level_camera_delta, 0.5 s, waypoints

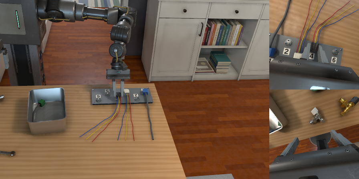R -570 731 1113, 0 100 0, -100 0 -6, 110. L -12 866 1137, 7 87 -50, -99 0 -14, 25. Camera 913, 5 59 81, 100 -8 0

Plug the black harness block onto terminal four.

R501500500 L501512500500500500475
